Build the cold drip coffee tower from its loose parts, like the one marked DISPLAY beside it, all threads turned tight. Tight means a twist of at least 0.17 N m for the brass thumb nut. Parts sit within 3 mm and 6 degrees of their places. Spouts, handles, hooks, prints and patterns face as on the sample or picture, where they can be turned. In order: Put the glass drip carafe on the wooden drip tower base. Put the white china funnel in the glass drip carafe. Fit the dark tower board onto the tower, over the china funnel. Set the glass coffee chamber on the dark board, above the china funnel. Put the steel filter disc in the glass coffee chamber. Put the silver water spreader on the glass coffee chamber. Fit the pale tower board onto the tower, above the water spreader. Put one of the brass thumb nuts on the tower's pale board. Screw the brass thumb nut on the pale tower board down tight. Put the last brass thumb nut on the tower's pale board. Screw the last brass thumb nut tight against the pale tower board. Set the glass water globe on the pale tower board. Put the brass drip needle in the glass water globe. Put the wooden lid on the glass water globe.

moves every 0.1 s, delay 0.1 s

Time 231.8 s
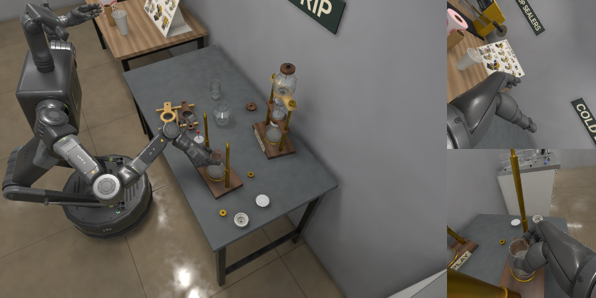C553 R493753429564571530543500410026t514518624i514574625m506545563r490543556l478542551e402728377 L338694612599488492491493401096t515512623i521394624m504394625r487393622l472396602e289774569

R501504501
R501506501
R500507500500500499500
R500507500
R499506500
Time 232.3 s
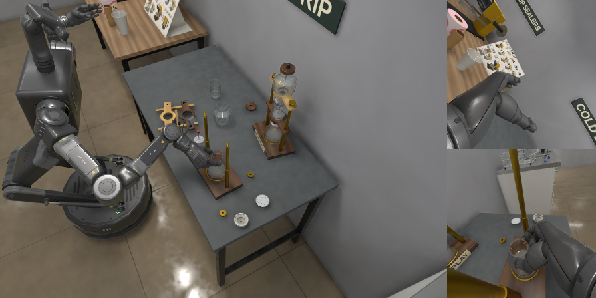C553 R493756429564570531543500410026t514518624i514574625m506545563r490543556l478542551e401729377 L338694612599488492491493401096t515512623i521394624m504394625r487393622l472396602e289774569

hold
hold
R500500500
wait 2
Rt501511498i501489498
Rt499500500i500499500
Rt500499500i500501500
Rt500499500i500502500
Rt500499500i500502500
Rt500498500i500503500
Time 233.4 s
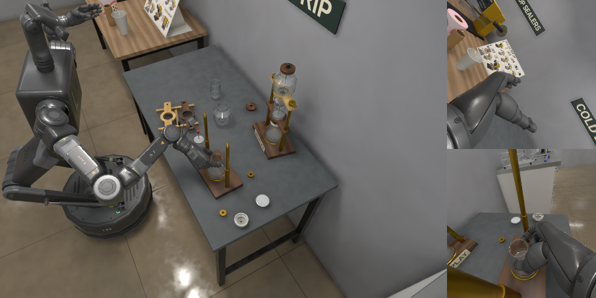C553 R493757429564570531543500410030t514515624i514576625m506545563r490543556l478542551e401730377 L338694612599488492491493401096t515512623i521394624m504394625r487393622l472396602e289774569

Rt500493500i500508500m500499504r500498503l500499501
Rt500494500m500499507r500497504l501497503
Rt501497500i501505500m500498507r500498506l501498505
Rm500500506l500499503
Rm500500504l500500502
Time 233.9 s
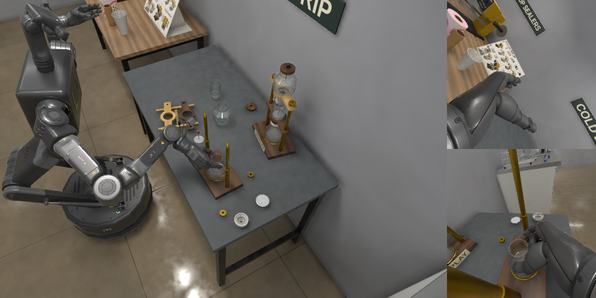C553 R493757429564570531543500410039t515509624i515584625m506543570r490540561l479539555e401730377 L338694612599488492491493401096t515512623i521394624m504394625r487393622l472396602e289774569

Rm500501503r500500502l500500502
Rr500500502
Rm500500501r500500502
Rr500500502l501500502
Rr500500502
hold
R500498500
R496494498
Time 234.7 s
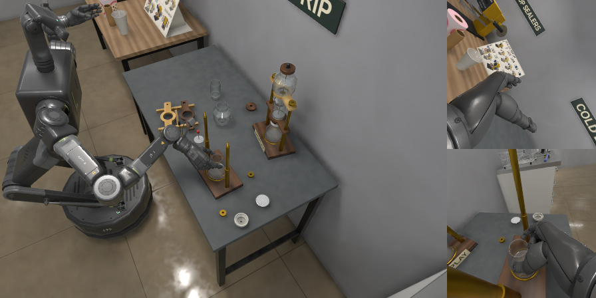C553 R493757429564570531543500410039t515510624i515584625m506543574r490540566l479539559e401730377 L338694612599488492491493401096t515512623i521394624m504394625r487393622l472396602e289774569

R491488495t500497500i500503500e496491492
R485482491t500492500i500508500e493487487
R482478487500501500500
R483482475500502500500
R487489463500503500500
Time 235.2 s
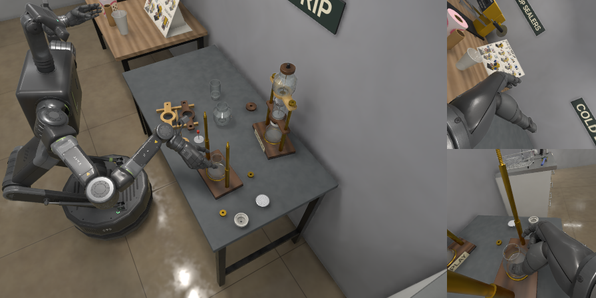C553 R487750425565570530542500409049t515503624i515591626m506543574r490540566l479539559e398726373 L338694612599488492491493401096t515512623i521394624m504394625r487393622l472396602e289774569

R494500452500504501500
R502507446500505501500
R511515445500505500500
R518519448500504500500e486492490
R523523451500504500500e494497496
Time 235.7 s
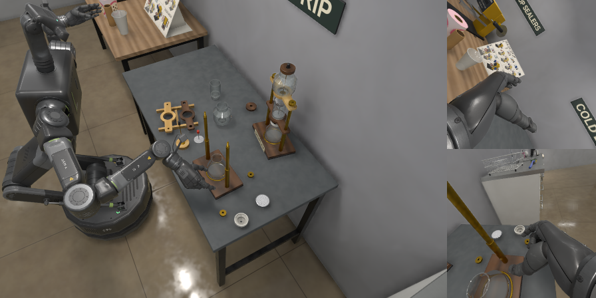C553 R487752400566570526536500407051t515502624i515592625m506543574r490540566l479539559e387720362 L338694612599488492491493401096t515512623i521394624m504394625r487393622l472396602e289774569

R527525453500504500500e501503501
R530528456500504500500e508510507
R533527460500504500500e513513512
R533523468500504500500e518514516
R531520474499503500500
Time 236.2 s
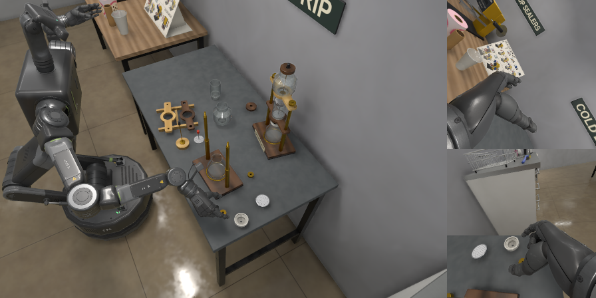C553 R501765377568570522530501404051t515502624i515592625m506543574r490540566l479539559e387722363 L338694612599488492491493401096t515512623i521394624m504394625r487393622l472396602e289774569

R524514484499502500500
R517509491
R509503497
R503500500500501500500
hold
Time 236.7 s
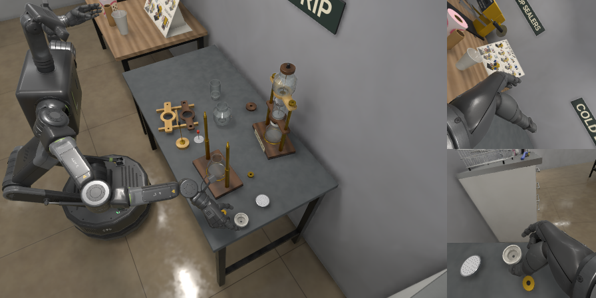C553 R511771370568571520527500404051t515502624i515592625m506543574r490540566l479539559e394726370 L338694612599488492491493401096t515512623i521394624m504394625r487393622l472396602e289774569

hold
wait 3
R501499502
hold
hold
hold
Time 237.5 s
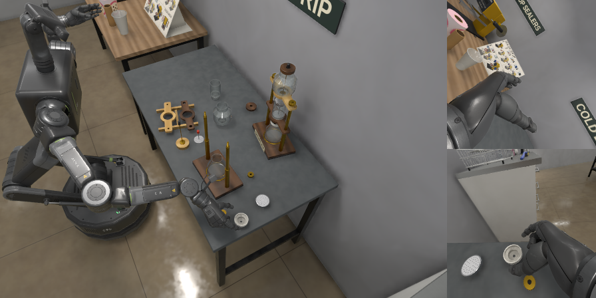C553 R511771371568571519527501404051t515502624i515592625m506543574r490540566l479539559e395727370 L338694612599488492491493401096t515512623i521394624m504394625r487393622l472396602e289774569

R502503501
R505508502
R508513503499500500500
R510516504
R510516503
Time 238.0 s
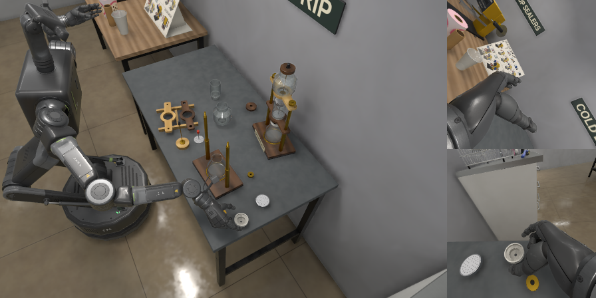C553 R513775372568571519527500404051t515502624i515592625m506543574r490540566l479539559e397728372 L338694612599488492491493401096t515512623i521394624m504394625r487393622l472396602e289774569

R509514503t500503500i500497500
R508511503t500505500i500495500
R506508502
R503504501t500505500i500495500
Rt500504500i500495500
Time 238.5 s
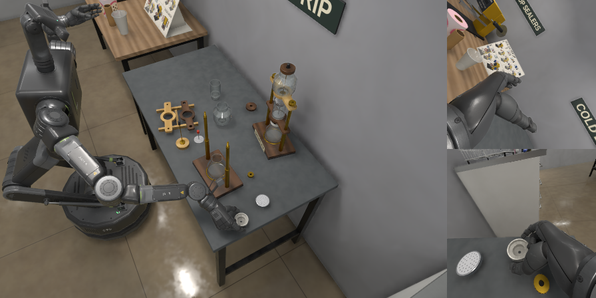C553 R517781373568571519527500404044t515506624i515587625m506543574r490540566l479539559e401732378 L338694612599488492491493401096t515512623i521394624m504394625r487393622l472396602e289774569

Rt500504500i500495500
Rt500504500i500495500
Rt500504500i500495500
Rt500504500i500495500
Ri500499500
Ri500497500
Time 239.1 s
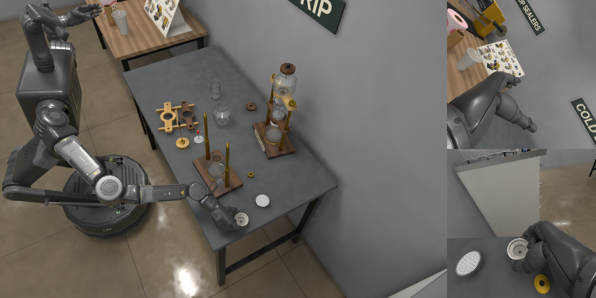C553 R517781373568571519527500404035t515512624i515580626m506543574r490540566l479539559e401732379 L338694612599488492491493401096t515512623i521394624m504394625r487393622l472396602e289774569

Rt500507499i500492499m500500498r500500498l500500498
Rt500511499i501488499m500500497r500500497
Rm500500497l501500497
Rt500513499i501487499m500500497r500500497
R500499501t501513499i501488498m500500497r500500497l501501497
R500496501m500500497
R500490501m500500497r500500497l500500498
R499481502m500500497l500500498
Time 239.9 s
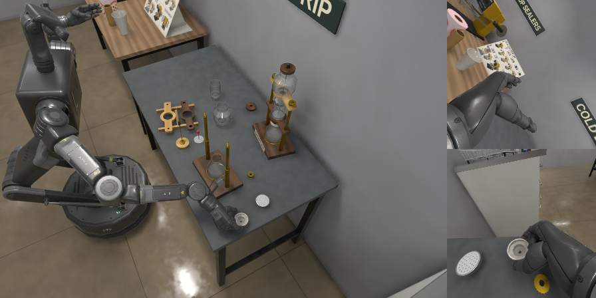C553 R517781373568571519527500404033t515513624i515578625m506543569r490540561l479540555e401732379 L338694612599488492491493401096t515512623i521394624m504394625r487393622l472396602e289774569

R496474505m500500497r500501497l500500498
R488469511500499500500e490485483
R479467520500498500500m500501498l500501499e485483478
R471467527500497500500m500501498r500501498l500501499
R467468531500497500500
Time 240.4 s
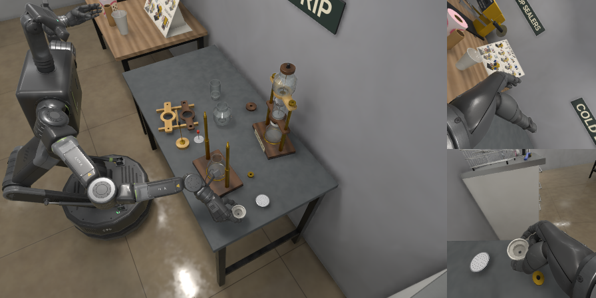C553 R513769377568571519528500404033t515513624i515578625m506544565r490541558l479540552e397727372 L338694612599488492491493401096t515512623i521394624m504394625r487393622l472396602e289774569

R465469532500497500500
R464471532500497500500m500501499r499501499l500501499
R464472534500496500500
R466472536500496500500
R471475538500496501500
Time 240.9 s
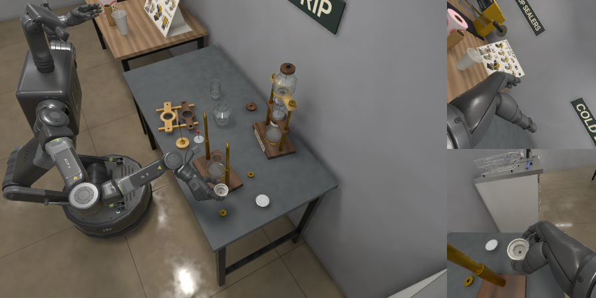C553 R495754393567570522532499405034t515513624i515578625m506545563r490542556l478542551e389721363 L338694612599488492491493401096t515512623i521394624m504394625r487393622l472396602e289774569

R479478541500496501500e506495503
R489483542500496500500
R498488542500496500500
R504495539501496500500
R508499534501497500500
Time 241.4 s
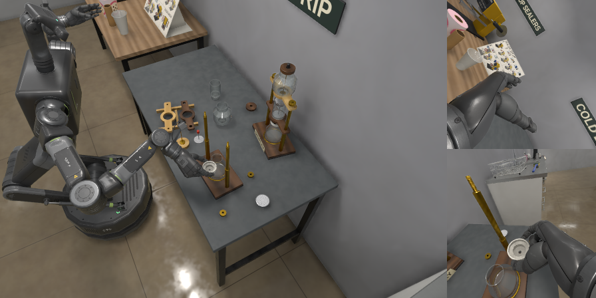C553 R486744413566571527539499408034t515513624i515578625m506545562r490542556l478542551e392720366 L338694612599488492491493401096t515512623i521394624m504394625r487393622l472396602e289774569

R510504528500498500500
R512506525500498500500
R511507520500498500500
R509506516
R506504510500499500500
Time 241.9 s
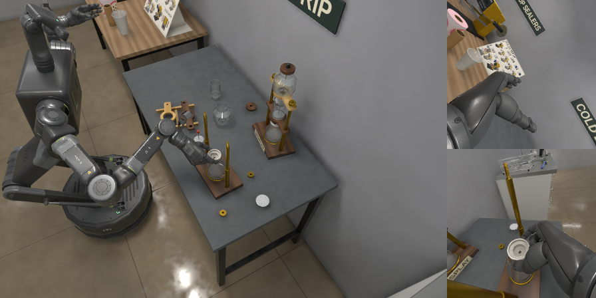C553 R490745426564571530542500409034t515513624i515578625m506545562r490542556l478542551e401725375 L338694612599488492491493401096t515512623i521394624m504394625r487393622l472396602e289774569

hold
hold
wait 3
R500500499
hold
hold
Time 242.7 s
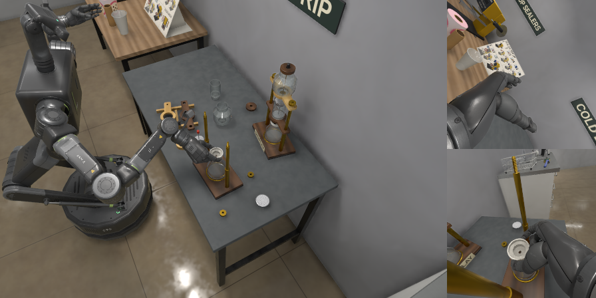C553 R492747429564571530543500410034t515513624i515578625m506545562r490542556l478542551e402726377 L338694612599488492491493401096t515512623i521394624m504394625r487393622l472396602e289774569

hold
R500501499
R501504499
R501507499
R501508500501500500500
R500509500e499500499
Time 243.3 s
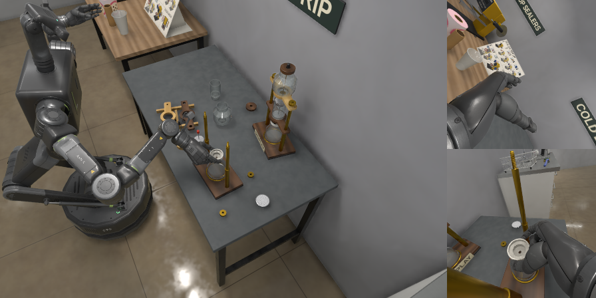C553 R492749429564570530543500410034t515513624i515578625m506545562r490542556l478542551e402727377 L338694612599488492491493401096t515512623i521394624m504394625r487393622l472396602e289774569

R500509500
R500507500
R500505500
R500503500
hold
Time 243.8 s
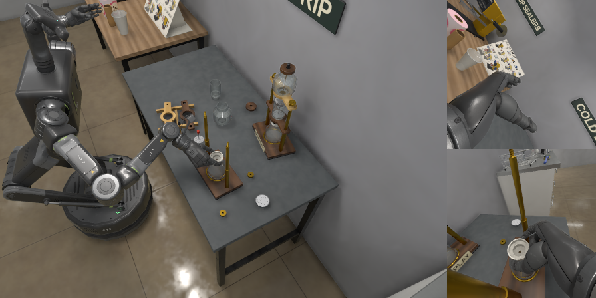C553 R493753429564570531543500410034t515513624i515578625m506545562r490542556l478542551e401727377 L338694612599488492491493401096t515512623i521394624m504394625r487393622l472396602e289774569

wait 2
Rt500506500i500494500
Rt499500500i500499500
Rt500499500i500501500
Rt500499500i500502500
Rt500498500i500502500
Rt500497500i500503500
Rt500494500i500507500m500499504r500500503l500499503
Rt500496500m500499506r500499503
Rr500498507l501498506
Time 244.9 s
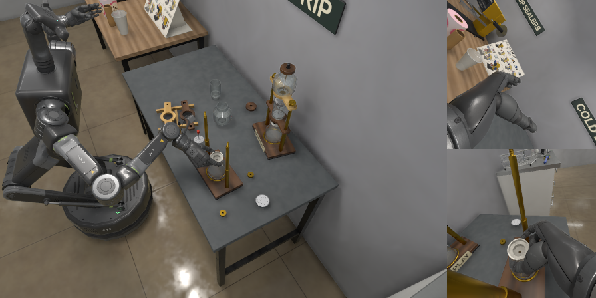C553 R492753429564570531543500410041t515508625i515583625m506545563r490542556l478542551e401728377 L338694612599488492491493401096t515512623i521394624m504394625r487393622l472396602e289774569

Rm500500506r500500504l501499503
Rm500500505r500499503
Rm500499505r500500502l500500502
Rt500501500
Rr500500502
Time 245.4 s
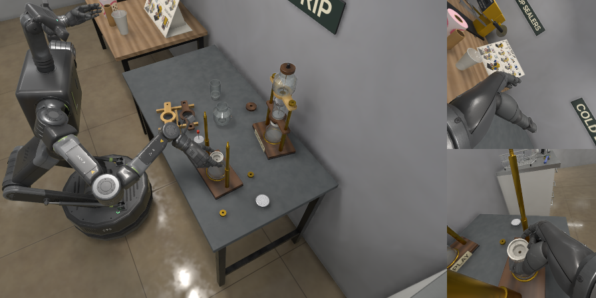C553 R493753429564570531543500410045t515506625i515587625m506544573r490541563l478540557e401728377 L338694612599488492491493401096t515512623i521394624m504394625r487393622l472396602e289774569

Rr500500502l500500502
hold
Rr500500502l501500501
R500498500
R498492499
R495485498t500497500i500504500
R490478496499499500500t500491500i500509500
R485474495499497501500t500486500i500513500l500499500
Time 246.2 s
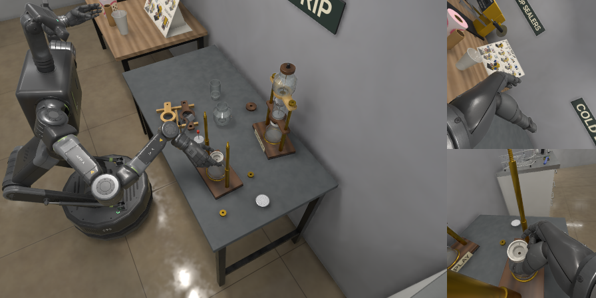C553 R492750429564570531543500410045t515506625i515588625m506543574r490541566l479540559e401727376 L338694612599488492491493401096t515512623i521394624m504394625r487393622l472396602e289774569

R478477498498491504500
R471482502497485506500
R467486509495482507500
R467486516495481507500e488484486
R469486524495481507500e495486493
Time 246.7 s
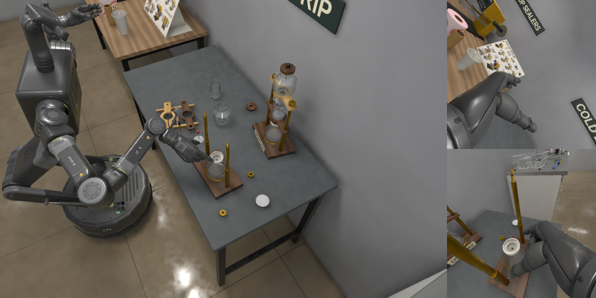C553 R479741429553576538558500419065t515492624i515600625m506543574r490541566l478539559e395720368 L338694612599488492491493401096t515512623i521394624m504394625r487393622l472396602e289774569

R470487528494481506500
R472488533493481506500
R474489537493481506500
R477490540493481505500
R479493542493481505500
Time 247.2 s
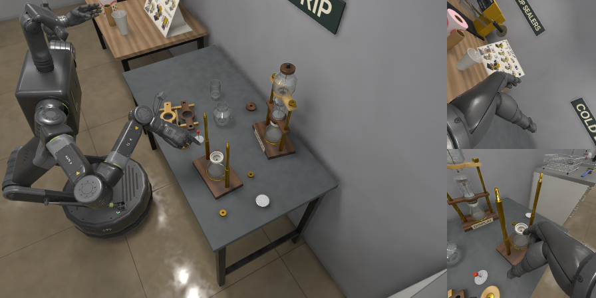C553 R463735444531585543581499442065t515492624i515600625m506543574r490541566l478539559e397716368 L338694612599488492491493401096t515512623i521394624m504394625r487393622l472396602e289774568

R482497543493481504500e524499524
R485499543492482504500e525498526
R488502543492482503500e525499530
R490505544492481502500e523501531
R493510543492481502500e521503531
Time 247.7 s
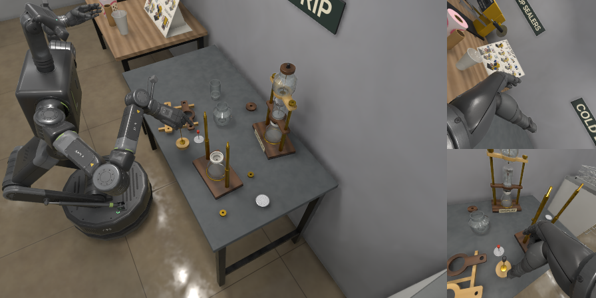C553 R454733465512592538596500471065t515492624i515600625m506543574r490541566l478539559e408716381 L338694612599488492491493401096t515512623i521394624m504394625r487393622l472396602e289774569

R495512542492481501500e519503531
R498516540492482501500e517504531
R500518539492482500500e515505531
R502521538492482500500e513505531
R504524537492481499500
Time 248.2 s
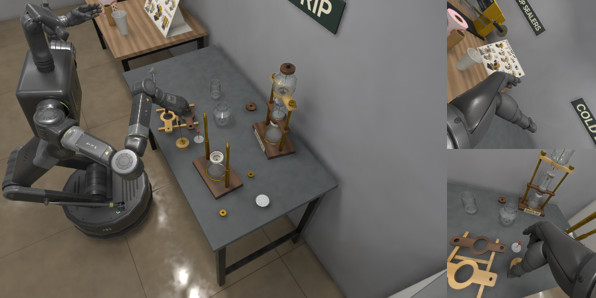C553 R451741486499597525600500503065t515492624i515600625m506543574r490541566l478539559e418717397 L338694613599488492491493401096t515512623i521394624m504394625r487393622l472396602e289774569

R505526535492481498500
R505528534492481498500
R505530533493482497500
R505530532493482497500
R504529531494482496500
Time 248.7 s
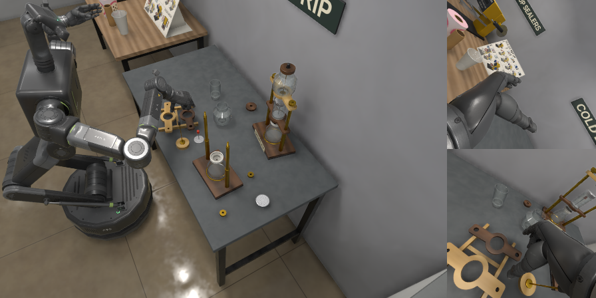C553 R453753502496599511595501533065t515492624i515600625m506543574r490541566l478539559e422721412 L338694613599488492491493401096t515512623i521394624m504394625r487393622l472396602e289774569

R503525528494484496500
R501519521496488497500e502502519
R500512514498492498500
R500505506499496499500
hold
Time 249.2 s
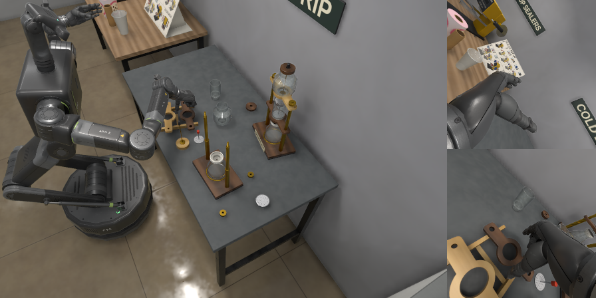C553 R454766516500600500582500557065t515492624i515600625m506543574r490541566l478539559e424724423 L338694613599488492491493401096t515512623i521394624m504394625r487393622l472396602e289774569

hold
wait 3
R500499498
hold
hold
hold
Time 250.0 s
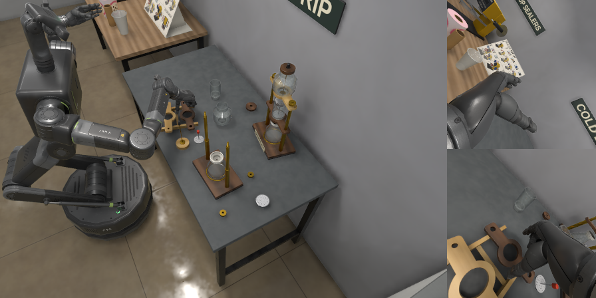C553 R454767516500600499581500558065t515492624i515600625m506543574r490541566l478539559e424724423 L338694613599488492491493401096t515512623i521394624m504394625r487393622l472396602e289774569

R500506500
R500514500
R500521499
R500523499501500499500t500503500i500499500
R500521499t500505500i500497500
R500517499i500498500
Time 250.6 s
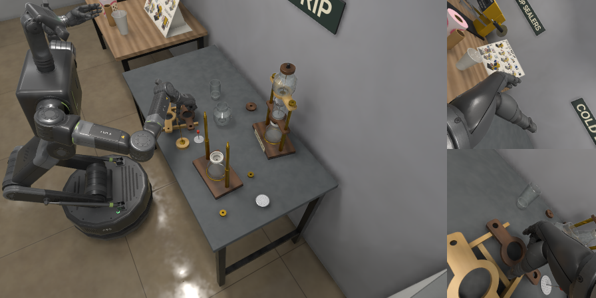C553 R455774516500600500581500558063t515493624i515599626m506543574r490541566l478539559e422728423 L338694613599488492491493401096t515512623i521394624m504394625r487393622l472396602e289774569

R500509499t500504500i500501499
Rt500505500
Ri500504498
Rt500504500i500508498
Ri500505499
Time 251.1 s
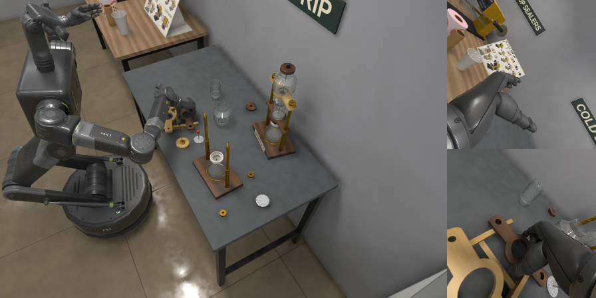C553 R454779516501600500581499558053t515501624i515594627m506543574r490541566l478539559e422730423 L338694613599488492491493401096t515512623i521394624m504394625r487393622l472396602e289774569

Rt500511501i500495501m500500498r500500498l500501499
Rt501520500i501482502m500500497r500500497l501500497
Rt501521499i501480502m500500497r500500497l501501497
Rt501520499m500500497r500500497
Rt501521498i500482501m500500497r500500497l501501498
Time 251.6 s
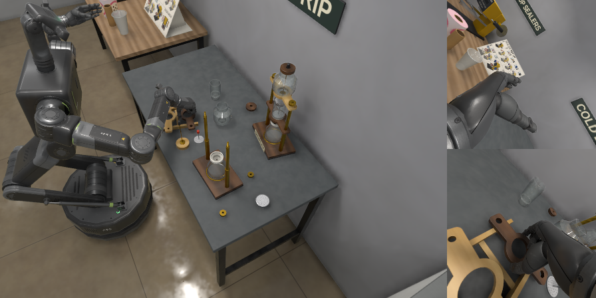C553 R454779516501600500581499558047t515506625i515593627m506543571r490541563l479539557e422730423 L338694613599488492491493401096t515512623i521394624m504394625r487393622l472396602e289774569

Rm500500497r500500497l500500498
Rm500500497r500500497l500500498
Ri501482501m500500497r500500497l500500498
R500496500
R500489500m500500497r500501497l500501498
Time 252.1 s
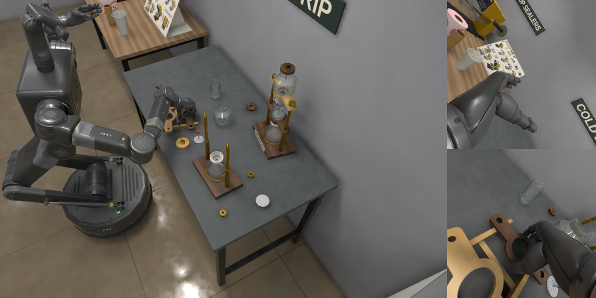C553 R455779516501600500581499558046t515507625i515593627m506543566r490540559l479540553e422730423 L338694613599488492491493401096t515512623i521394624m504394625r487393622l472396602e289774569

R501480498
R503472496e505483497
R508465491500499500500m500501499r500501499l500501499
R514458485
R519454479500498501500
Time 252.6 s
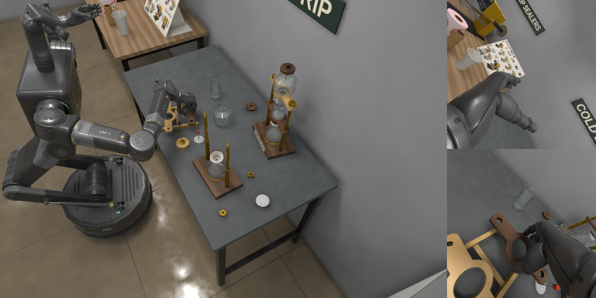C553 R457767514501600500581499559047t515507625i515593627m506544563r490542557l478541551e423725422 L338694613599488492491493401096t515512623i521394624m504394625r487393622l472396602e289774569

R521451477r499501499
R522451476500498500500
R522450476500498500500
R523452475500498500500e500473488
R523453475500498500500
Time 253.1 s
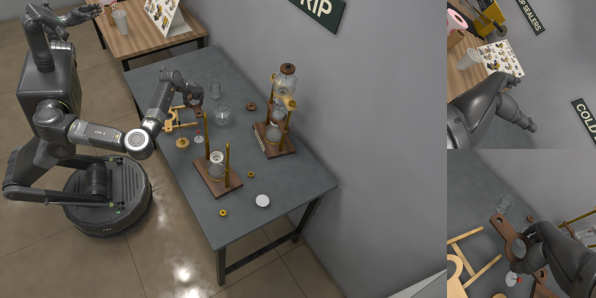C553 R467742503500600500579500561047t515507625i515593627m506544563r489543556l478542551e424713415 L338694613599488492491493401096t515512623i521394624m504394625r487393622l472396602e289774569

R523453473500497500500
R522454472500497500500
R522455469500497500500
R522456468
R521457465500497500500
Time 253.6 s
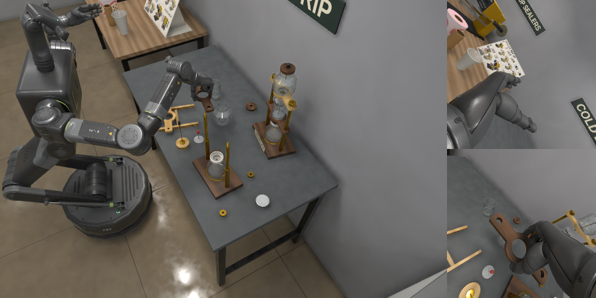C553 R479720489500600500576500565047t515507625i515593627m506544563r489543556l478542551e424702410 L338694613599488492491493401096t515512623i521394624m504394625r487393622l472396602e289774569

R519459464500497499500
R518461460500497499500
R516464458500497500500
R513468455500497500500e495481491
R511472453500496500500e494484490
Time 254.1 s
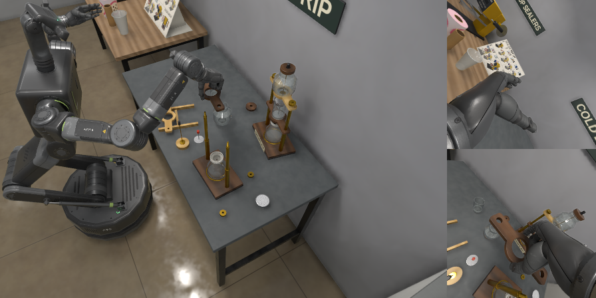C553 R488701470500600500573500569047t515507625i515593627m506544563r489543556l478542551e422692408 L338694613599488492491493401096t515512623i521394624m504394625r487393622l472396602e289774569

R509477449499496500500e492486487
R506484447499496500500
R504492446500496500500
R503500448500496500500
R502508455500496500500
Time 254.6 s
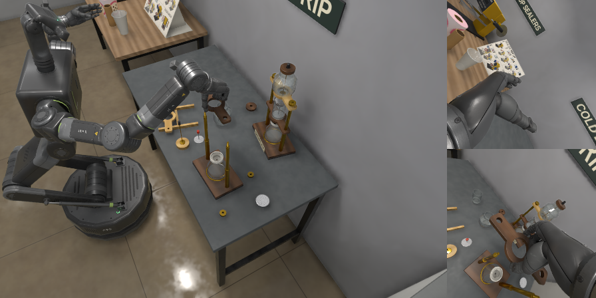C553 R492692444500600500567500574047t515507625i515593627m506544563r489543556l478542551e419687401 L338694612599488492491493401096t515512623i521394624m504394625r487393622l472396602e289774569

R501514464499497500500
R502516473500497500500
R502513483
R501509491500499500500
hold
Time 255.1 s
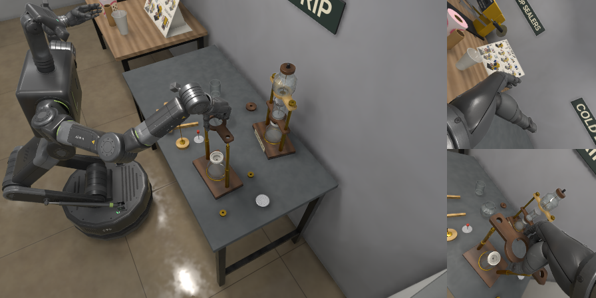C553 R493699429500600500564500577047t515507625i515593627m506544563r489543556l478542551e416691394 L338694612599488492491493401096t515512623i521394624m504394625r487393622l472396602e289774569

hold
hold
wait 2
R499499501
hold
R500499501
